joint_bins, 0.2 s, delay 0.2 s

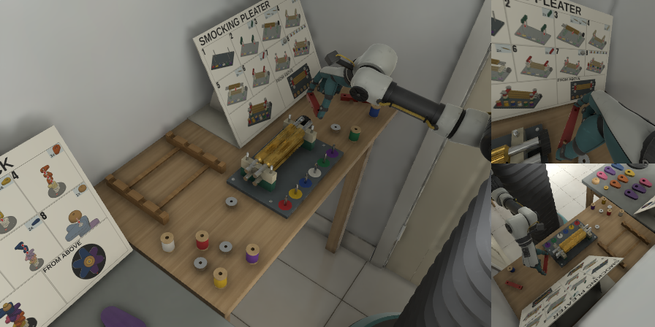R joints 16 7 82 -11 -58 60, 562 -314 79, 28 24 -93, 65 -76 0, 59, tips 15 -4 125, 15 96 126, 6 44 63, -10 42 57, -22 41 52. Torso joints 408. Base. Camera 283 607 789, 32 -62 -71, -87 -49 3

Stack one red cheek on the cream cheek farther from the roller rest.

130 129 138 156 117 88 118 128 128 128 128 128 128 128 128 128 128 128 128 128 128 128 128 128 128 128
